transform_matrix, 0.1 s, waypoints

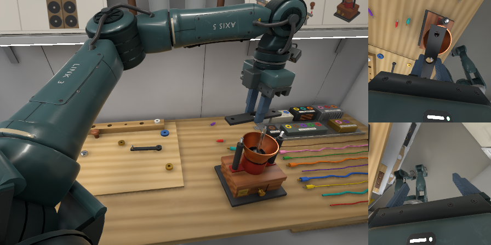R 291 -299 1080, 0 0 -100, 0 -100 0, 110. L 508 116 1020, -1 0 -100, -62 -78 0, 30. Base. Head 35 35. Camera 102 50 1258, 67 46 -58, 57 -82 0
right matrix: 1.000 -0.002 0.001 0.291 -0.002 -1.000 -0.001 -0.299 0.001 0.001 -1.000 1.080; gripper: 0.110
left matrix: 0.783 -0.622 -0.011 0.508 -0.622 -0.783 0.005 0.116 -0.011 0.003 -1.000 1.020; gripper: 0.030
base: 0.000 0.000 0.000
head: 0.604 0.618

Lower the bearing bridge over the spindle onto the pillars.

right matrix: 1.000 -0.002 0.001 0.290 -0.002 -1.000 0.000 -0.299 0.001 0.000 -1.000 1.080
left matrix: 0.737 -0.675 0.002 0.519 -0.675 -0.737 0.003 0.086 -0.001 -0.003 -1.000 1.024; gripper: 0.000
base: 0.000 0.000 -0.001
head: 0.591 0.614
